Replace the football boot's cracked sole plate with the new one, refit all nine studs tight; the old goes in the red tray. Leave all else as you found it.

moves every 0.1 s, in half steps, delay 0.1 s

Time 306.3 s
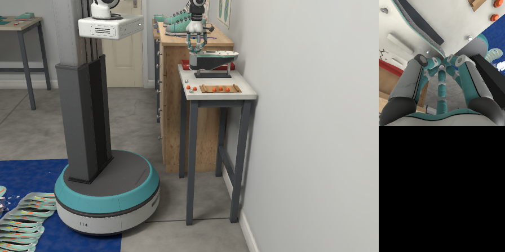C525 R511596696500600500400500499019t500482646i517494646m510514646r490514646l483494646e447453677

Rt500501499i498501499m499498499r501498499l501501499
R496504498502500498500t500508496i488504494m493490494r507490494l511504494
Rt500516490i478507485m486481485r514481485l522507485
R498500498500500500500t500522485i470510476m481474476r519475476l530510477
Rt500522485i470510476r518475476l529509477
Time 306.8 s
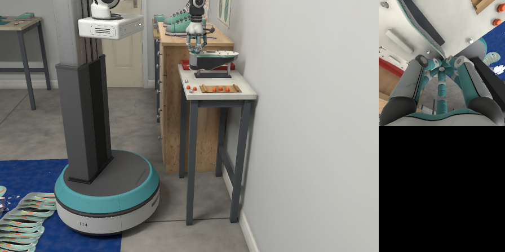C525 R511597696500600500400500497010t500487644i512496644m507510644r492510644l488496644e448454677

R498506498t500514491i475508481m485479481r515480482l525508481
Rt500515490i475508480m485478480r515479481l526508480
Rt500516489i474508479m484477479r516479480l527509479
Rr516479479l527509478
hold
R498506498500512500500m485478479r515479480l526508479
R498506498500552500500
R498504498500588498500t500515490i475508480l526508480
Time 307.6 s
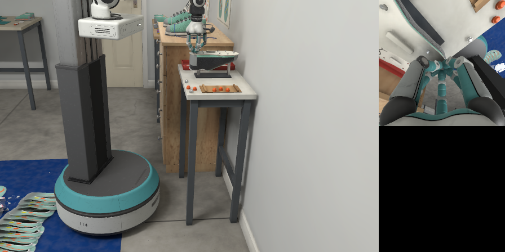C525 R511596696499600500400499505005t500490643i511497644m506509644r494509644l488496644e448454677

R498504498500602498500
R498506498500602500500
R498506498500604500500m485478480r515479481l525508480
R498506498498604500500
R498506498498604500500
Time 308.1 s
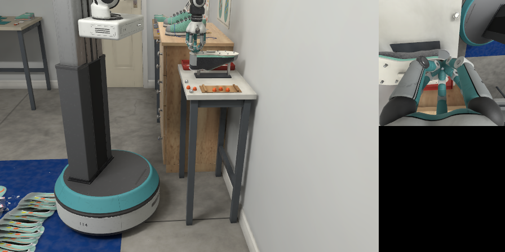C525 R511596696500600500446499584006t500490643i512497644m506510644r494509644l489497644e448454677

R498506498500604498500t500514490i475507481m485479480r514480481l524507481
R498506498500604498500
R498506498498604500500
R498506498498604502500
R498506498500602500500
